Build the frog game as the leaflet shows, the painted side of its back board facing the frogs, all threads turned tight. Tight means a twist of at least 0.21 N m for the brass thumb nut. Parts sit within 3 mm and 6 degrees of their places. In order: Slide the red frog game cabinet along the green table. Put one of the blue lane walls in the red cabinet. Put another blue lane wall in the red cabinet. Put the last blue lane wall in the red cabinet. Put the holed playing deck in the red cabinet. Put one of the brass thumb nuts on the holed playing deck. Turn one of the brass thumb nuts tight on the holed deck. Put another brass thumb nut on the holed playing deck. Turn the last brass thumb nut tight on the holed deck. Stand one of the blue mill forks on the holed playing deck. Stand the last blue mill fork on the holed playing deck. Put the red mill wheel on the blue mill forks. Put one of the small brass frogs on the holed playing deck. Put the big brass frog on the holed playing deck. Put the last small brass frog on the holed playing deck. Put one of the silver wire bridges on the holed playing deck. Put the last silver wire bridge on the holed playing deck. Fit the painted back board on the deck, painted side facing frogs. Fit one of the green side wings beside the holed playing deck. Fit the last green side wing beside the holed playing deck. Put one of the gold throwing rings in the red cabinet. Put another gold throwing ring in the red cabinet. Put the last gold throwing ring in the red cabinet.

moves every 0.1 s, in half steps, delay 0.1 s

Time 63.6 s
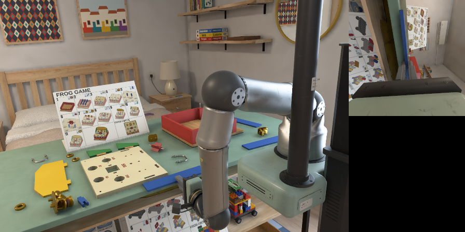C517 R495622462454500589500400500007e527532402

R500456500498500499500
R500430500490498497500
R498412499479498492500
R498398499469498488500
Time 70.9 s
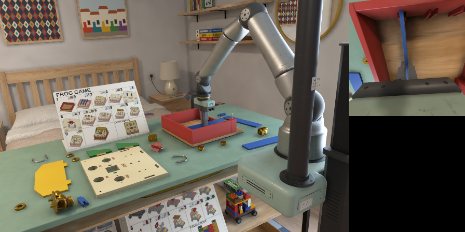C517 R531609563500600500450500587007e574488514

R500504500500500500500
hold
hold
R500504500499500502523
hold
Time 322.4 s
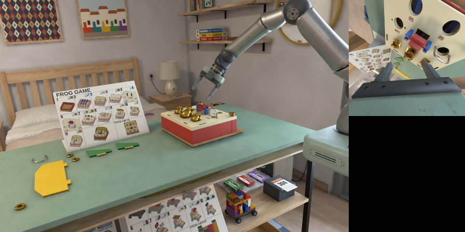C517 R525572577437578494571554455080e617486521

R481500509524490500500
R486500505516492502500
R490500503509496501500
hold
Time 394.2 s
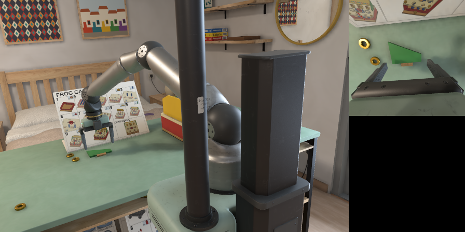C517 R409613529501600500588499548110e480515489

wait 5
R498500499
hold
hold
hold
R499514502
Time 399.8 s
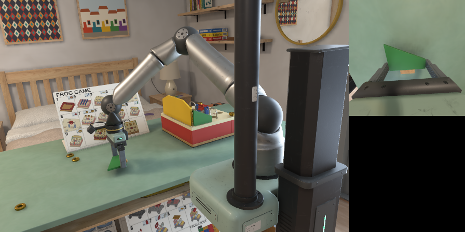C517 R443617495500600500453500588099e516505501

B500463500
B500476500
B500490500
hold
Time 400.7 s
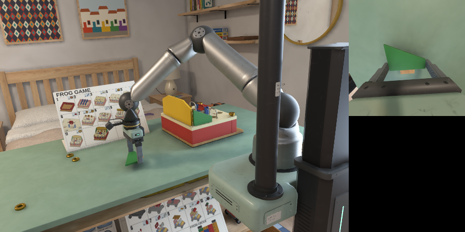C517 R453617500500600500453500588099e526505506

R499500482500478500500
R500500470500464500500
R498500462500454500500
R497500456500448500500
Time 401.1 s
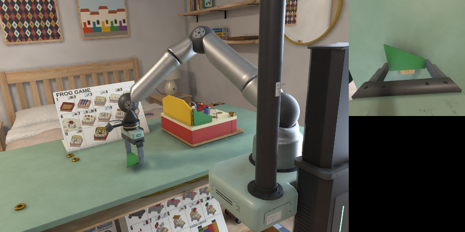C517 R453617495500600500435500576099e526505506

R497500456500446500500
R499500454500444500500
R499500454500444500500e492512504
R499500454500444500500
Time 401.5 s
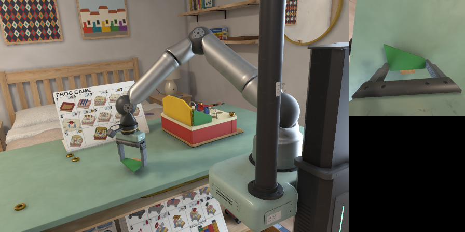C517 R453617485500600501410500543099e524507506

R500500453498444499500
R500500443498444499500
R500500433500444500500
R500500416499444502500
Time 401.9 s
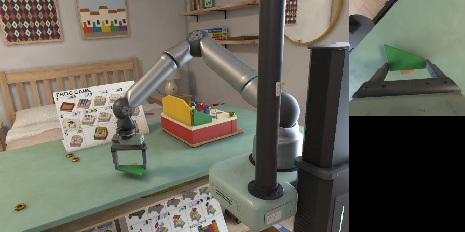C517 R452617473501600500400501500099e521509504

R501500404500446500500
R501500404500452500500e464512474
R501504417500462500500
R502518447500476500500
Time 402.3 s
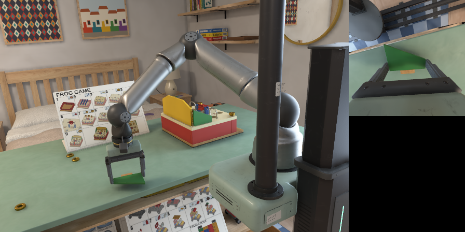C517 R452617453500600500408500462099e513511498

R500530473500488500500
R499528492
R498520499
hold
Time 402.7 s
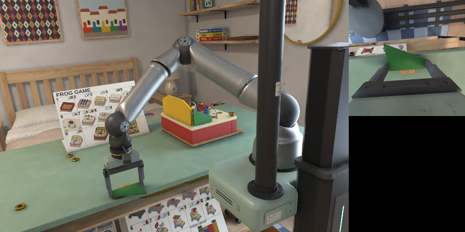C517 R452622447500600500411500454099e509514497

hold
R500502500500500500500
hold
hold
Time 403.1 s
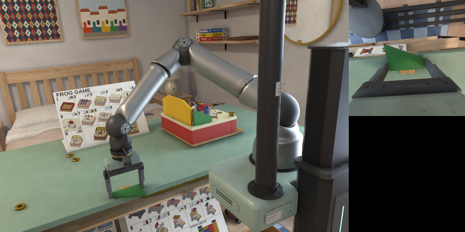C517 R452623447500600500411500454099e509514497

R500500500500500500511
hold
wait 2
R500498500
R500478500
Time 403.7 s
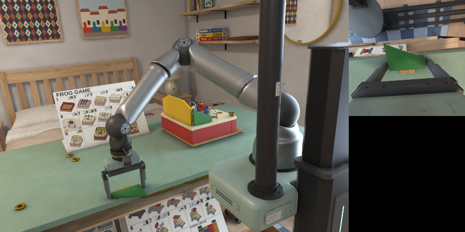C517 R452623447500600500411500454110e509514497

R502456497502504501460
R514442488508520506460
R521440478515536511460e523430455
R519458477518546516469
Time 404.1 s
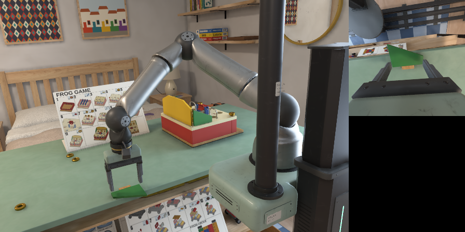C517 R454613446497600505407499464070e514503491

R512482487517550520500
R509492491516552522500
R509496491515552523500
R509498491517552525500e494476436
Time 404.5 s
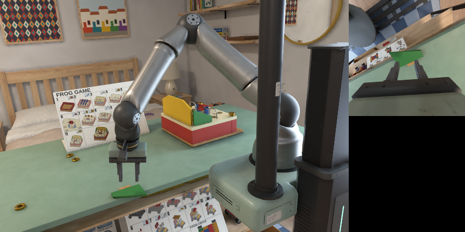C517 R457609443487597521401486501040e515492476

R508498493516552526500e491484441
R508496493513550529500e492486442
R510496493512548534500e491490444
R509496494511548535500
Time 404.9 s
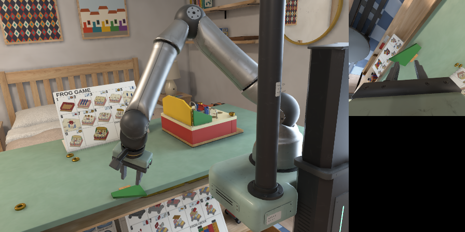C517 R459608441478590538414464535040e513489463

R508498493508546536500
R509498491508544536500
R513502489510542534500
R516510485508534530500
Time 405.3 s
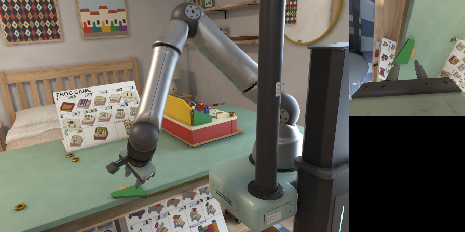C517 R461608439470579554443440557040e509490452

R519518481504526525500
R517518483503518517500
R510514490502510511500
R505508494501504506500
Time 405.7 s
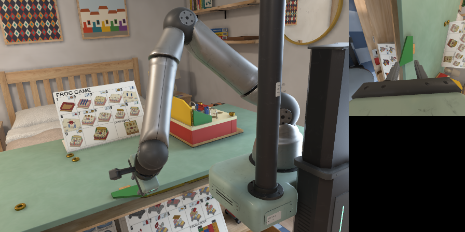C517 R465611436468572562465430562040e504495446

R502504497500502503500
hold
hold
hold
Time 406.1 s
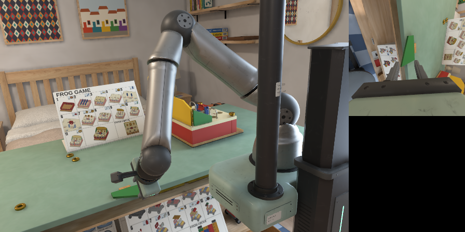C517 R465612435467571563467429563040e504495445

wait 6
R498506499509500504500
R497512500520500510500
R499518502531500515500
R499520504539500521500
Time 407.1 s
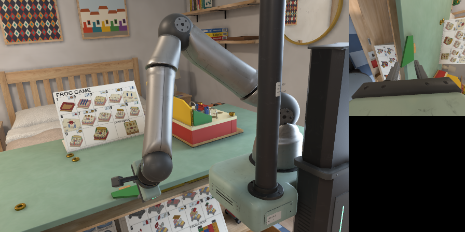C517 R465613435464562570471422555040e499501437

R497522500544500525500
R500524500547500524500
R500524500545502523500
R500522500543502522500e489586410
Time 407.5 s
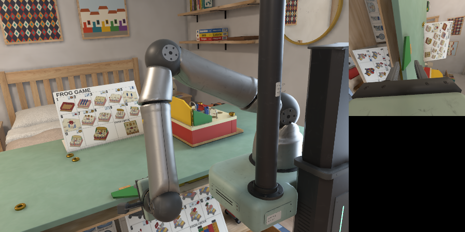C517 R464619436456528585487404525040e491521419

R497518508536500519500e505570412
R491512516527498514500e510552433
R487506528514500508500e510526460
R485504531e509506477
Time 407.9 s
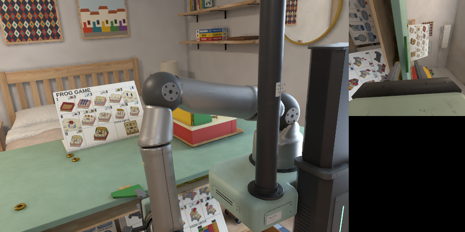C517 R463622438455501589499400501040e492533404

R484500528500500500500e504498495
R488500523
R493500512
R498500503500500500460
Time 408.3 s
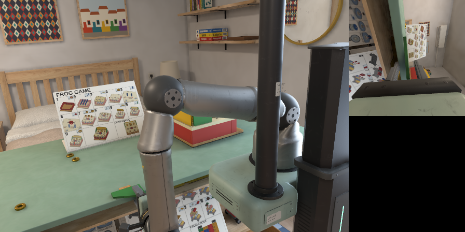C517 R460622444455500589500400500040e492533404

hold
hold
hold
hold
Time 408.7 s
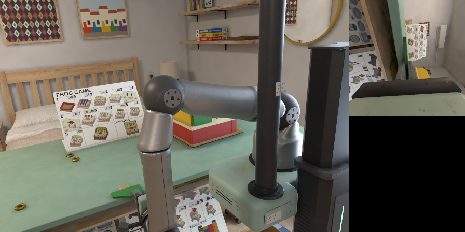C517 R460622444455500589500400500007e492533404

hold
R500478500
R500452500497500500500
R502422501491502506500
R502400501483504513500
